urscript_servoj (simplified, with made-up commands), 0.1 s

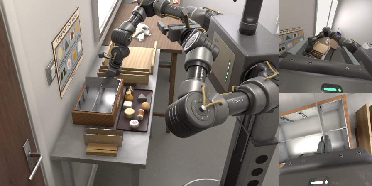R joints 97 50 -124 100 -50 -22 -27, 579 -408 115, 38 -11 -92, -27 -96 0, 2. L joints 99 31 -56 143 -37 -17 -52, 322 -52 596, 9 -99 -7, -100 -9 -2, 110. Torso joints 847. Base. Camera 633 1022 1068, -13 -80 -58, -99 16 1
right: servoj([1.6869, 0.8650, -2.1612, 1.7495, -0.8803, -0.3807, -0.4761])
right: rq_move(251)
left: servoj([1.7259, 0.5357, -0.9778, 2.5015, -0.6389, -0.3008, -0.9121])
left: rq_move(0)
set_torso([0.847])
set_base([0.000, 0.000, 0.0000])

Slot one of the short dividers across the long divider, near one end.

right: servoj([1.6421, 0.8806, -2.1542, 1.7794, -0.8352, -0.4756, -0.4864])
right: rq_move(255)
left: servoj([1.7339, 0.5368, -0.9754, 2.4987, -0.6398, -0.2959, -0.9047])
set_torso([0.844])
